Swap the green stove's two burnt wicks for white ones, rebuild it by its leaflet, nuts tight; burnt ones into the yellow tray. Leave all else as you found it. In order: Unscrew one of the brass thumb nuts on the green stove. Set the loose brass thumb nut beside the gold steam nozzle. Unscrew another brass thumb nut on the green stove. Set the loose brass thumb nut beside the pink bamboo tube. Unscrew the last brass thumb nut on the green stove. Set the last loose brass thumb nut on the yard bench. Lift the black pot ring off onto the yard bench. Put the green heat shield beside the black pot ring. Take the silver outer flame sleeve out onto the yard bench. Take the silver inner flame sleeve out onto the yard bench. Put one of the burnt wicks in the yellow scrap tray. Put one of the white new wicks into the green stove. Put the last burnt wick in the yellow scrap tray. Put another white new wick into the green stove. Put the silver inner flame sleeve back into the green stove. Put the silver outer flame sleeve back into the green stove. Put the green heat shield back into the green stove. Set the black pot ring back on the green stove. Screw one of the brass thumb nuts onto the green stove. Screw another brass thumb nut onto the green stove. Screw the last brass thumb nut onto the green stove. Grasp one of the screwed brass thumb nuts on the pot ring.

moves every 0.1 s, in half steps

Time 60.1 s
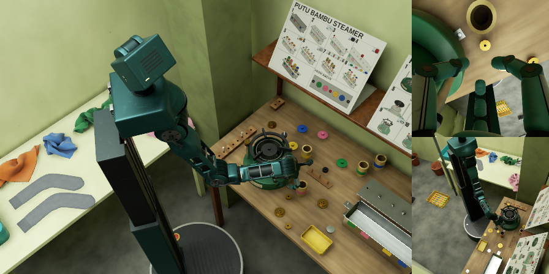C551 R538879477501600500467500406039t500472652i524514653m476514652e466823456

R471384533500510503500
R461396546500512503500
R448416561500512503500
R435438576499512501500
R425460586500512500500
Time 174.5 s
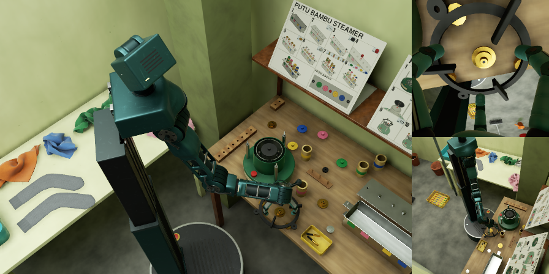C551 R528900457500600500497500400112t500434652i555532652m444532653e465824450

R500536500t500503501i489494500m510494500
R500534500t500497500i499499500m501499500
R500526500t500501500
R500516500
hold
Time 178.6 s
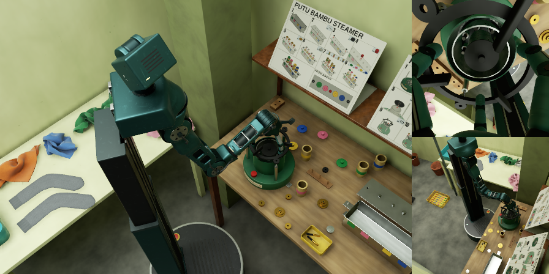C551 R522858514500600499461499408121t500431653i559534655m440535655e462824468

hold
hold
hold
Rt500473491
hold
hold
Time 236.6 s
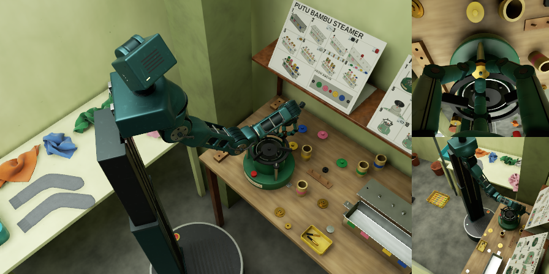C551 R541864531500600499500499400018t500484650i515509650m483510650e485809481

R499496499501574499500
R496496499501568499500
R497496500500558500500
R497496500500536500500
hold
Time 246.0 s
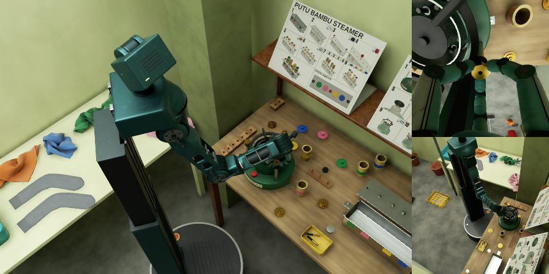C551 R528862489500600500509500400021t500481652i517510651m483510651e467823460

R500518500500518500500i490490494m509492495
R500510500500550500500i490490494m509492495
R500502500499574499500i491490494m509491495
R501502501500584500500t500512494i489489493m511490493
R501502501500566500500t500514493i487487491m513489492
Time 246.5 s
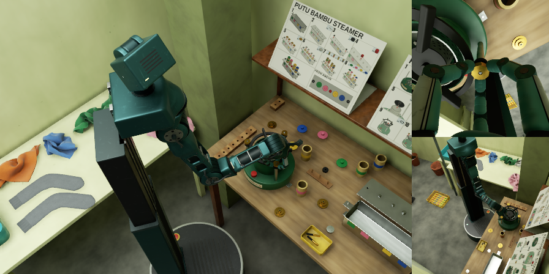C551 R527864489499600500458500409021t500481651i517510651m483510651e460825459

R501500501501534499500t500515493i485486490m515487491
Ri485486490m515487491
Ri485486490m515487491
Ri485486490m515487491
Rt500508497i492493496m508493496
Rt500499500i499500500m501500500
R501498501i501500500m499500500
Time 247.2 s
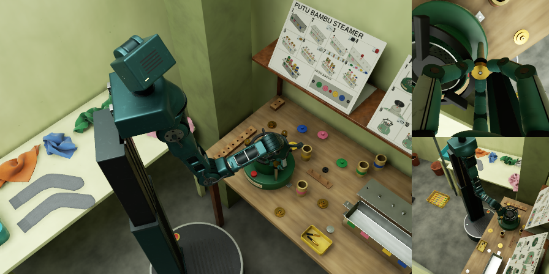C551 R527864489500600501450501413023t500480652i517510652m483510652e457826459

R501498501499500501500t500499500i501501500m499501500
R500498494499492501500t500498499i501501499m499501499
R495498485500478500500i502501499m498501499
R501498474500468500500t500494500i505503500m495503500
R515498468500464500500t500495500i505503501m495503501
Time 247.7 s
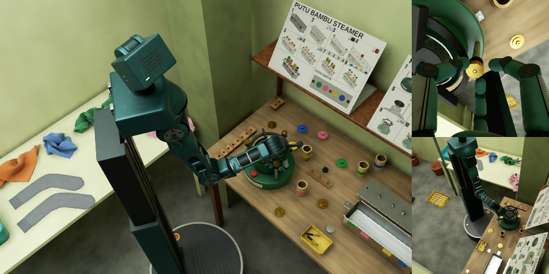C551 R528863486500600500465500406035t500471653i521512651m479512652e459826458

R523498462500464500500t500497500
R516500455500464500500i502501501
R499502456499464501500t500503499
R483502466499464501500t500506499
R471500485499462501500t500506499
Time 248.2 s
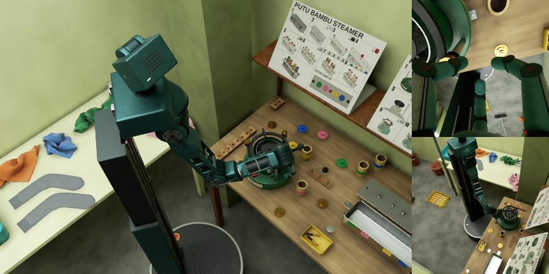C551 R529863477500600500497500400039t500472652i524514652m476514652e465824456

R466500505499462501500
R473500524500466500500t500501500
R485502538500474500500t500499500
R504502544499484501500t500497501
R524502543t500494502
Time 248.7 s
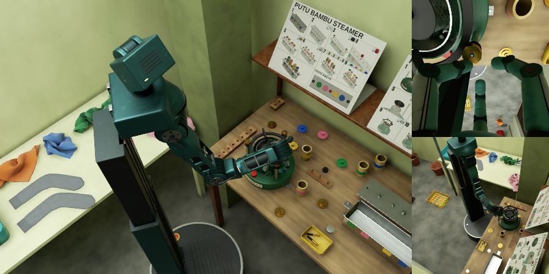C551 R524863483499600499520499402035t500477650i524514652m476514652e465824458

R541500529t500492503
R556498507t500494502
R547502483
R530502460t500503499
R505500453t500504499
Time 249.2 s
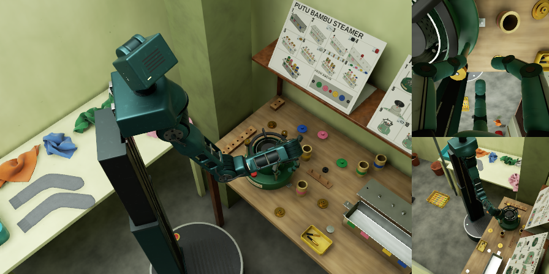C551 R534863482500600500520500402041t500468653i524514652m476514652e473821458

R479496457t500505499
R462498477
R453498498t500502499
R462500522
R477502538t500499500
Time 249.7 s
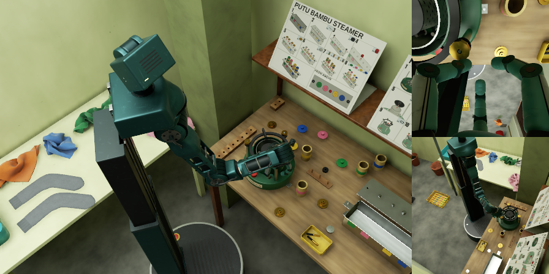C551 R525863479500600499519499402035t500477650i524514652m476514652e466823457

R498502544t500496502
R521500543t500493503
R540500530t500491503
R557500511t500493502
R550502483
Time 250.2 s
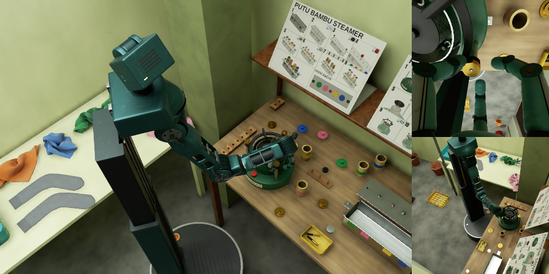C551 R531863486500600499520499402042t500467654i524514652m476514652e470822459

R532500461t500502500
R505498453t500503499
R479498457t500504499
R460500475t500505498
R453500498t500503499
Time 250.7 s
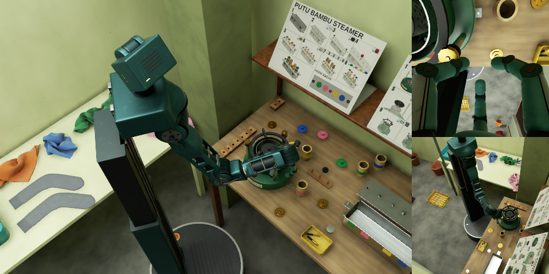C551 R530863477500600500519500402038t500472652i524514652m476514652e470822456

R462500522
R477500538
R498502544t500497501
R521500543t500494502
R540500530t500492503
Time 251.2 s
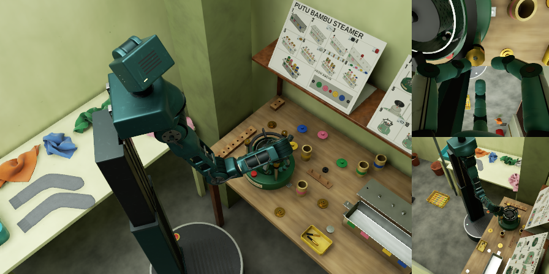C551 R524863484499600499520500402036t500476651i524514652m476514652e466823458

R557498511t500493502
R550502483
R532502461t500503499
R505500453t500504499
R479496457t500505499
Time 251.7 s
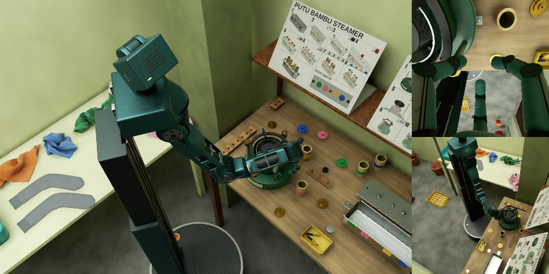C551 R534863479500600500519500402041t500469653i524514652m476514652e473821457

R463498475t500505499
R453500498
R464500522
R478502539
R499500543t500497501
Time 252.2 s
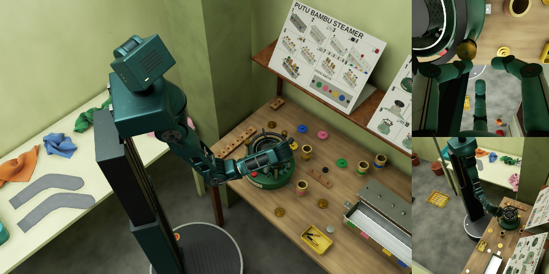C551 R524863482500600499520499402034t500479650i524514652m476514652e465824457

R521500543t500492502
R530500535t500491503
Rt500492502
hold
Rt500501500
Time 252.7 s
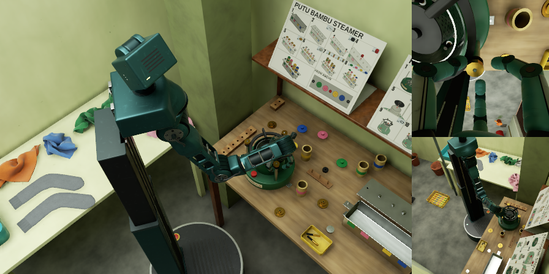C551 R528863487500600499520499402041t500468653i524514652m476514652e469822459

R500498497t500503499
R505496494
R525498490t500503499
R533500478t500504499
R529500462t500506499
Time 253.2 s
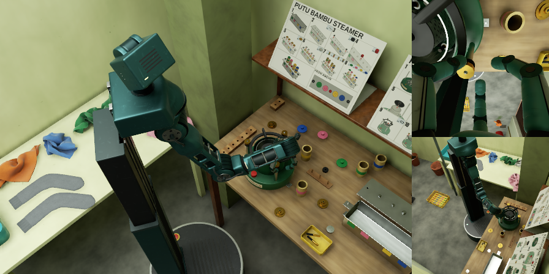C551 R532863485500600500520500402042t500467653i524514652m476514652e472821459

R507502453t500507498
R482500454t500508498
R462498471
R453498495t500501500
R463500520t500498501
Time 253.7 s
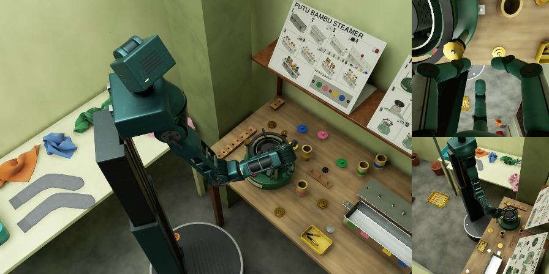C551 R528863477500600500519500402037t500475652i524514652m476514652e468823456

R479502538t500497501
R501502544
R522500541t500495501
R540498528t500493502
R554498508t500496501
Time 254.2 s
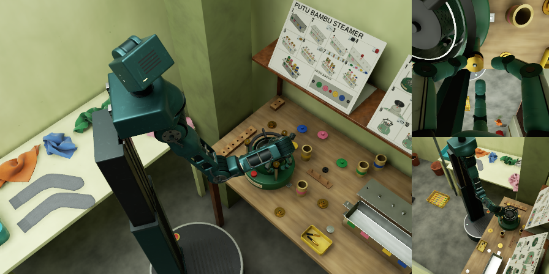C551 R528863486500600500520500402041t500468653i524514652m476514652e468822459

R547502483
R530502460t500503499
R505500453t500504499
R479496457t500505499
R462498474t500505499
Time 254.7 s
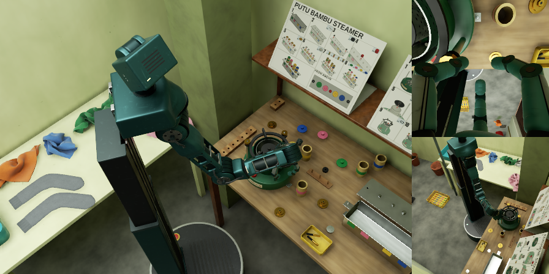C551 R532863477500600500519500402039t500472652i524514652m476514652e472821457

R453500498
R464500522
R478500537t500498500
R499500543t500496501
R521500543t500493502
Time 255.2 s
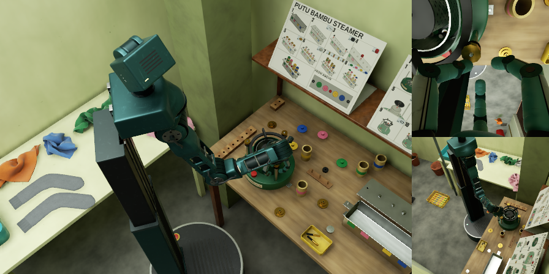C551 R524863483499600499520499402035t500478650i524514652m476514652e465824458

R541500532t500491503
R557500511t500492503
R552504484
R535502461t500502500
R506498449t500503499
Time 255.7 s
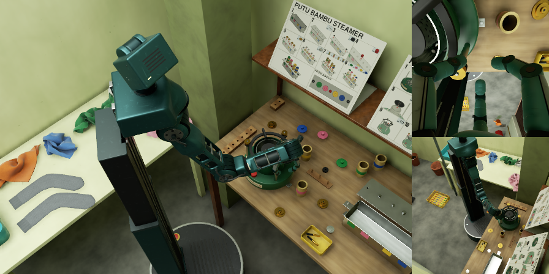C551 R534864482500600500520500402041t500468654i524514652m476514652e473821458

R480496450501500499500t500504499
R459498471
R446500500t500502499
R453500528
R470502551
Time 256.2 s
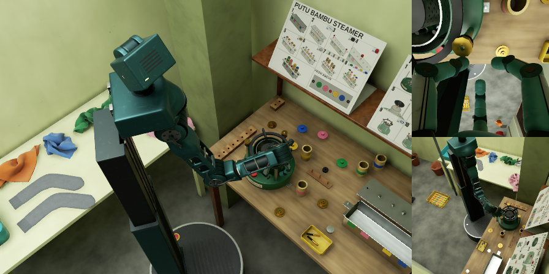C551 R524863480500600500520500402039t500472652i524514652m476514652e465824456

R499500552
R527500535
R545500513
R550500499t500501500
R543500479
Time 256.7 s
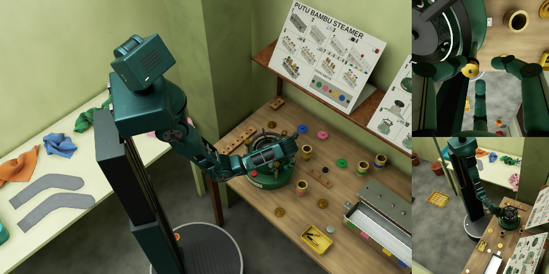C551 R531863486500600500520500402041t500468653i524514652m476514652e471822459

R530500460t500505499
R506500449t500505499
R480498450
R461498468t500501500
R447500496t500499500
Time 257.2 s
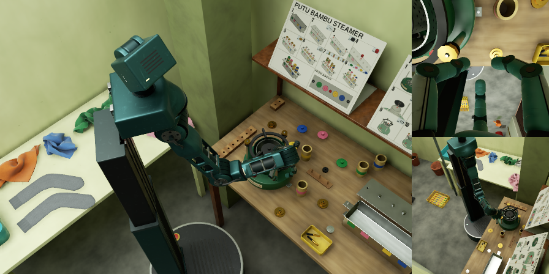C551 R530863476500600500520500402038t500473652i524514652m476514652e470822456

R452500527
R469500553t500499500
R497500554
R527502535
R546500515
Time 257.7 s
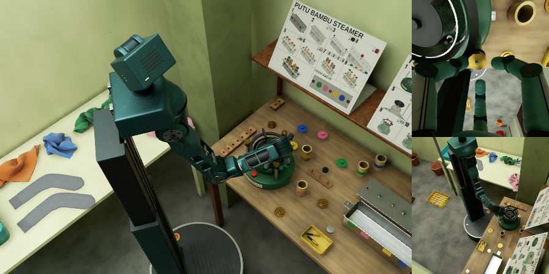C551 R527863486500600500520500402040t500470653i524514652m476514652e466823459

R550498499
R543500479
R529500459t500504499
R506500449t500505499
R482500449t500505499
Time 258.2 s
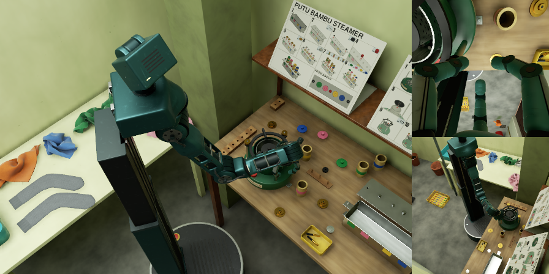C551 R533863479500600500520500402038t500472652i524514652m476514652e473821457

R461498468t500502499
R447498496t500499500
R452500527
R467502551
R496502561
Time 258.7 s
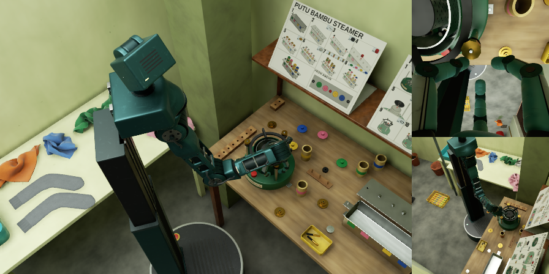C551 R523863483500600500520500402038t500472652i524514652m476514652e464824457

R524506554
R533506535
R519502515
hold
hold
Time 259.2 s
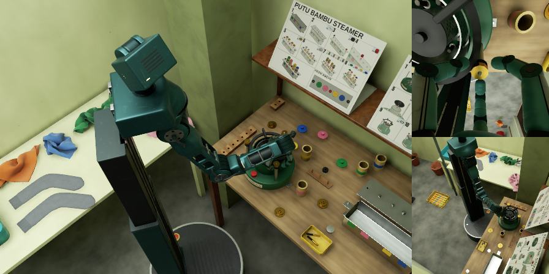C551 R528864489500600500520500402038t500472652i524514652m476514652e468822460

hold
hold
R501500501500488500500
R501500501500478500500
hold
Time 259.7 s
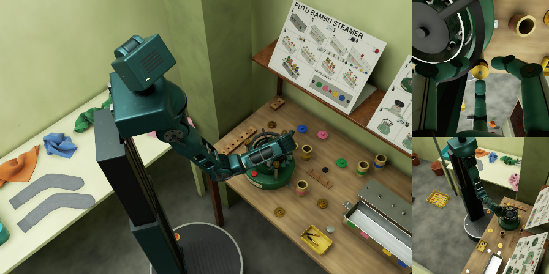C551 R528864490500600500529500404038t500472652i524514652m476514652e469822460

R500500500500494500500
hold
hold
R500500500500512500500
R501500499500522500500
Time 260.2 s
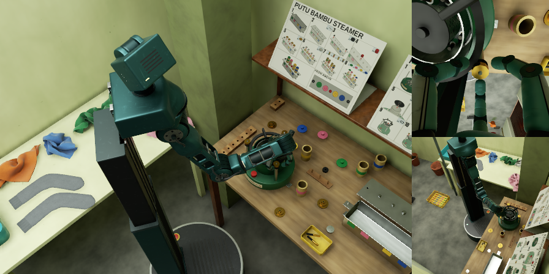C551 R528864490500600500525500403038t500472652i524514652m476514652e469822460

R501498487
R506494478500506500500
R522496479
R536498481
R532500470
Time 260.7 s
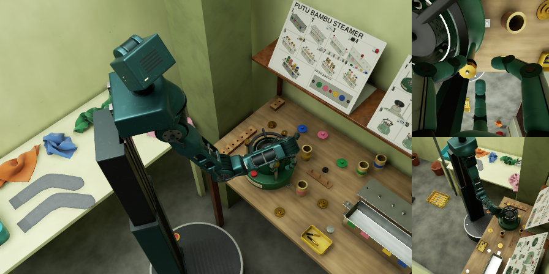C551 R532863485500600500520500402041t500468653i524514652m476514652e472821459

R519500455t500505499
R494500449t500506498
R471500455
R452498481t500501500
R447500511t500499501
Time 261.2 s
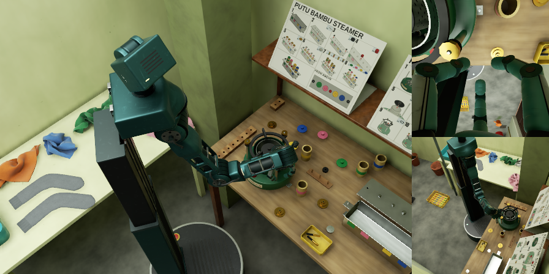C551 R527863476500600500520500402038t500473652i524514652m476514652e468823456

R460500542
R482502556t500499500
R512500546
R537500525
R550500504
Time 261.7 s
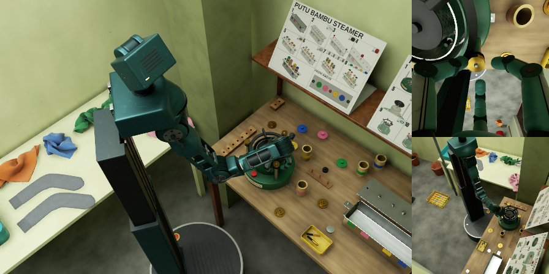C551 R528863487500600500520500402040t500470653i524514652m476514652e467823459

R548500489
R535500470t500504499
R519500455t500505499
R494500449t500505499
R469500454t500505499
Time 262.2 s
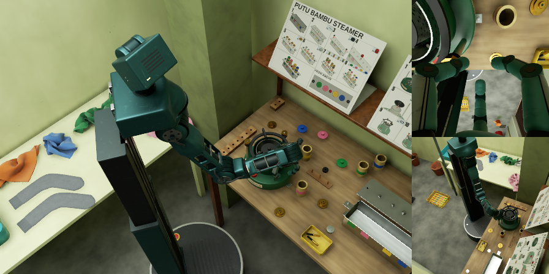C551 R533863478500600500520500402038t500473652i524514652m476514652e472821457

R454498480t500501500
R447500511t500499500
R458500540t500498500
R480502558
R512504556
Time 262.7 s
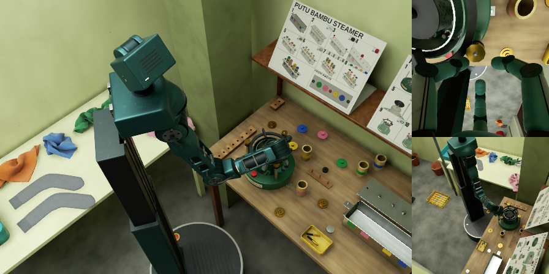C551 R523863485500600500520500402039t500472652i524514652m476514652e464824458

R532506545501498501500
R528504525501488501500
R512502508500480500500
R500498500501484499500
R497498500
